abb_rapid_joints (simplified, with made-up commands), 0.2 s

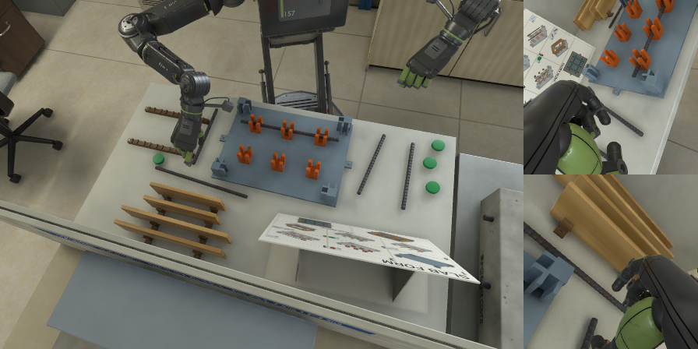R joints 66 72 -70 115 45 -80 66, 475 -388 73, -3 -12 -99, 92 -39 3, 39, tips 16 9 118, 16 83 118, 6 43 75, -10 40 66, -22 39 59. L joints 70 72 -50 114 106 -77 -19, 405 254 194, 0 0 -100, -48 88 0, 12, tips 17 -28 107, 18 -66 108, 7 -43 74, -10 -40 66, -22 -39 60. Torso joints 349. Base. Camera 995 -144 916, -45 -5 -89, 8 99 -9
T_ROB_R: MoveAbsJ [66.0,72.4,-70.1,115.3,44.5,-80.2,65.8], v10, fine, tool0;
T_ROB_R: g_MoveTo 39.3;
T_ROB_R: Set_thumb [15.6,8.9,117.7];
T_ROB_R: Set_index [15.6,83.1,117.8];
T_ROB_R: Set_middle [6.1,43.3,74.6];
T_ROB_R: Set_ring [-9.7,40.1,65.7];
T_ROB_R: Set_little [-21.7,39.0,59.2];
T_ROB_L: MoveAbsJ [69.7,72.1,-49.6,114.5,105.5,-76.6,-19.5], v10, fine, tool0;
T_ROB_L: g_MoveTo 11.9;
T_ROB_L: Set_thumb [17.2,-27.9,106.6];
T_ROB_L: Set_index [17.5,-66.4,108.0];
T_ROB_L: Set_middle [6.5,-43.2,74.5];
T_ROB_L: Set_ring [-9.6,-40.3,65.8];
T_ROB_L: Set_little [-21.6,-39.0,59.6];
Set_torso [348.7];
Set_base [0.0,0.0,0.0];

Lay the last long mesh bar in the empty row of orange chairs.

T_ROB_R: MoveAbsJ [68.2,65.7,-73.5,105.0,43.4,-78.6,63.8], v300, fine, tool0;
T_ROB_R: g_MoveTo 24.8;
T_ROB_R: Set_thumb [16.7,20.6,106.3];
T_ROB_R: Set_index [16.6,73.3,107.2];
T_ROB_R: Set_middle [5.9,43.9,74.8];
T_ROB_R: Set_ring [-9.7,40.5,65.6];
T_ROB_R: Set_little [-21.4,39.2,58.7];
T_ROB_L: MoveAbsJ [69.6,72.1,-49.6,114.5,105.5,-76.5,-19.5], v20, fine, tool0;
T_ROB_L: g_MoveTo 12.0;
T_ROB_L: Set_thumb [17.1,-27.6,106.4];
T_ROB_L: Set_index [17.4,-66.6,108.2];
T_ROB_L: Set_middle [6.6,-43.2,73.7];
T_ROB_L: Set_ring [-9.6,-40.5,65.9];
T_ROB_L: Set_little [-21.3,-39.4,59.3];
Set_base [0.1,0.0,0.0];
